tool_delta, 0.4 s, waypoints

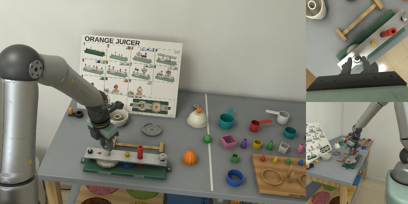R -124 888 934, 11 98 13, 76 0 -65, 31. Base. Camera 990, 3 59 81, 100 -5 0

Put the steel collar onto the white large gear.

R501500508500500500490 B500500500
